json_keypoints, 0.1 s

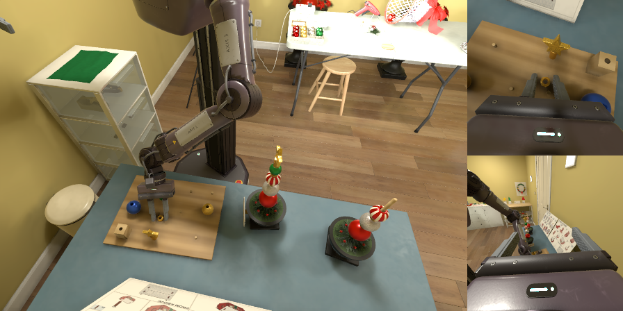R 529 -55 552, -17 98 -7, 98 17 10, 110. L 467 269 26, 46 47 -75, 71 -70 0, 32. Base. Camera 560 669 765, -49 -40 -78, -65 76 1
{"right": {"points": [548.9, -172.6, 560.3, 465.0, -66.0, 545.6, 592.4, -43.3, 558.2]}, "left": {"points": [411.5, 212.1, 116.8, 485.3, 250.3, 26.4, 448.3, 286.8, 26.6]}, "base": [0.0, 0.0, 0.000]}

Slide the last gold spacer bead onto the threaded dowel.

{"right": {"points": [548.8, -172.7, 560.3, 464.9, -66.1, 545.7, 592.2, -43.4, 558.3]}, "left": {"points": [411.4, 211.9, 116.8, 480.3, 255.1, 26.5, 453.3, 281.8, 26.6]}, "base": [0.0, -0.1, 0.000]}
